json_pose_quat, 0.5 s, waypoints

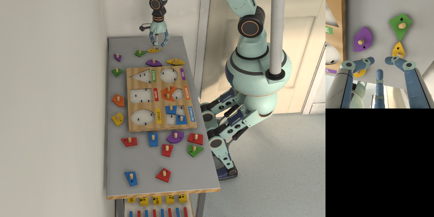R 392 -171 827, 0 1 -100, -29 -96 -1, 30, tips 0 -23 146, 20 11 146, -20 11 147. Base. Camera 568 1567 1952, -9 -74 -67, -99 11 1
{"arm": {"position": [0.392, -0.171, 0.827], "rotation": [0.006, -0.989, 0.144, -0.001], "gripper": 0.030, "thumb": [0.000, -0.023, 0.146], "index": [0.020, 0.011, 0.146], "middle": [-0.020, 0.011, 0.147]}, "base": [0.000, 0.000, 0.000]}

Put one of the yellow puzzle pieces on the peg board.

{"arm": {"position": [0.394, -0.233, 0.827], "rotation": [0.002, -0.964, 0.266, 0.000], "gripper": 0.029, "index": [0.019, 0.012, 0.147], "middle": [-0.020, 0.012, 0.147]}}
